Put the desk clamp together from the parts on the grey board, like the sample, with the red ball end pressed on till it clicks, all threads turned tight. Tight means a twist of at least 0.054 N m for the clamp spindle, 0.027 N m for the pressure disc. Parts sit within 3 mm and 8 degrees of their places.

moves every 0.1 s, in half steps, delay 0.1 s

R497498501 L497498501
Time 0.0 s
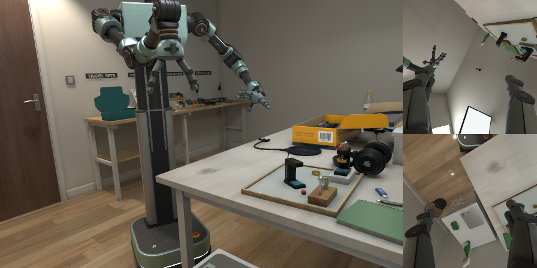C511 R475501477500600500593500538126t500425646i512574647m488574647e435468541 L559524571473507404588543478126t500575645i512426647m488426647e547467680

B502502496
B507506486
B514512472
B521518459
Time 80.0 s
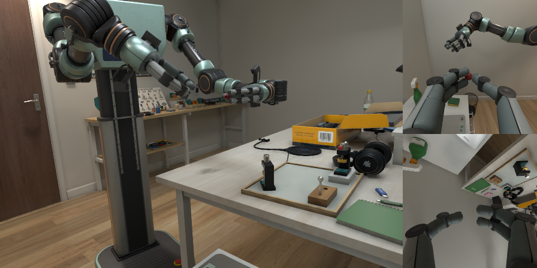C511 R497503384577564499501500600022t500480629i512518630m488519630e408481453 L520509443429500430430500571004t500511645i512491647m488490646e510498543

B518451583
B517452581
B517452580
B516454576
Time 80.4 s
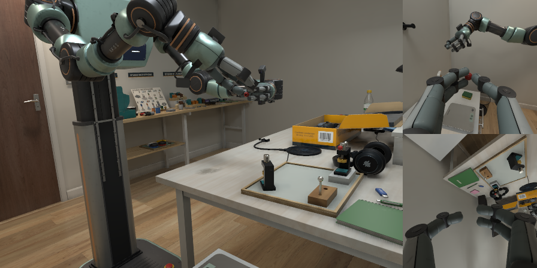C511 R526503391574564519476500597022t500480629i512518630m488519630e422481435 L533509454448500414414500552004t500511645i512491647m488490646e499498548

B516455575
B514457572
B513459568
B512463561
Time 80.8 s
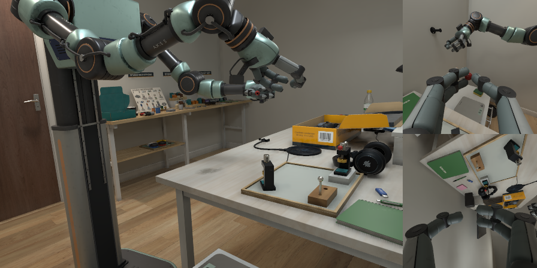C511 R549503403568564535455500589022t500480629i512518630m488519630e439481423 L542509466469500405405500531004t500511645i512491647m488490646e488498550

B512466557
R498498503 B510470550
B509472546
B507476539
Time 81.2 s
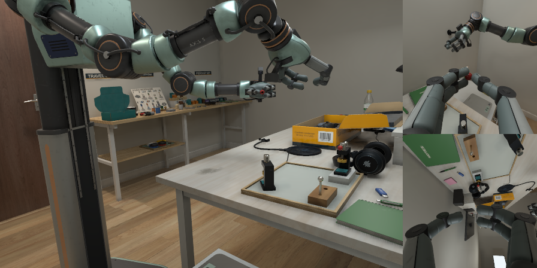C511 R564503415562564545441500581022t500480629i512518630m488519630e453481416 L547509476485500401401500515004t500511645i512491647m488490646e479499550

B506479535
B505483527
B504487521
B502492514
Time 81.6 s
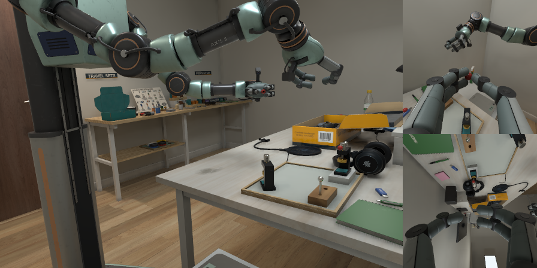C511 R572503423557564551433500575022t500480629i512518630m488519630e462482413 L549509482494500400400500506004t500511645i512491647m488490646e474499550

B501496507
hold
hold
hold
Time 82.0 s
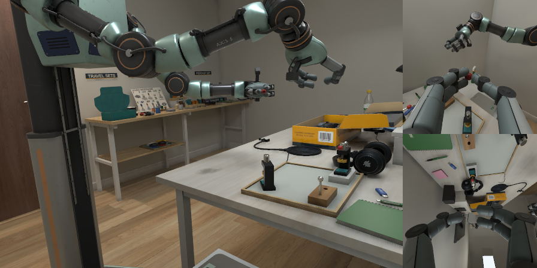C511 R573503425556564552432500573022t500480629i512518630m488519630e464481413 L550509484496500400400500504004t500511645i512491647m488490646e473499549

hold
hold
R497500501 L497500501
R497508501e503506499 L497508501e504506498
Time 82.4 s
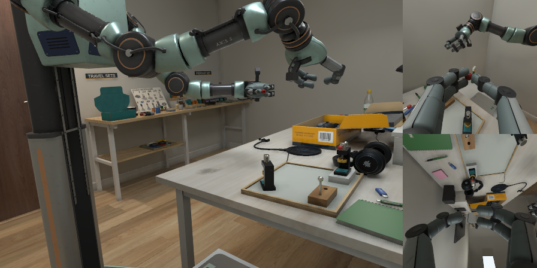C511 R573503425556564552432500573022t500480629i512518630m488519630e464481413 L550509484496500400400500504004t500511645i512491647m488490646e473499549

R496520502e503518499 L497520501e504520498
R497530501e503528499 L497530501e504530498
R497538501e503534499 L497538501e504534498
R497546501e503536499 L497546501e507534497
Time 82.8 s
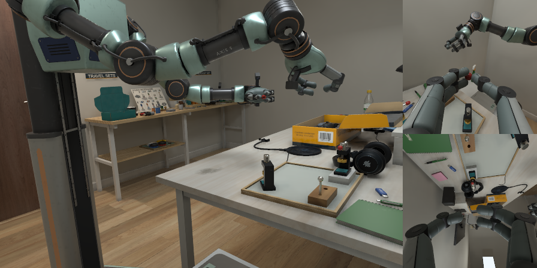C511 R573509425556564552432500573022t500480629i512518630m488519630e464486413 L550515484496500400400500504004t500511645i512491647m488490646e473503549

R496546499e502538501 L497546501e507536497
R497542501e503536499 L498540499e507536497
R497540501e503538499 L496540499e504538498
R497540501e503536499 L496540499e504538498
